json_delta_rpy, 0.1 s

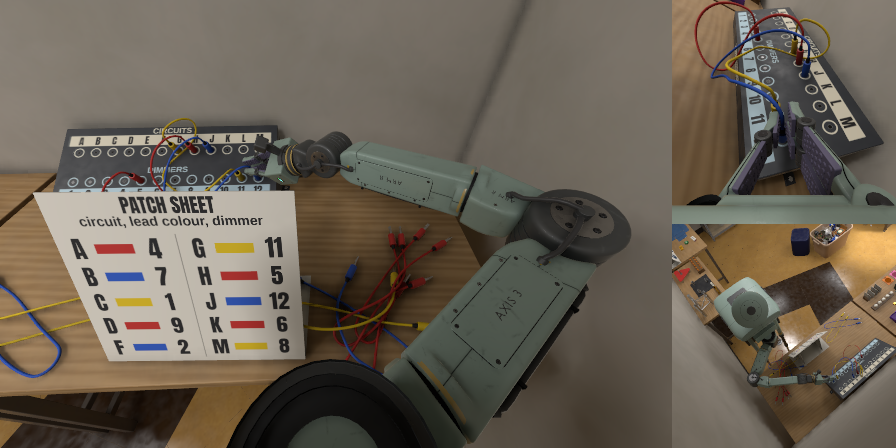R 772 183 948, 47 77 -42, 83 -24 50, 9. Base. Head -2 47. Camera 232 -3 1313, 68 -2 -73, -3 -100 0

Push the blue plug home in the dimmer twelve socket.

{"arm": {"position": {"x": -2.7, "y": 0.6, "z": 5.7}, "grip": 0.08}}
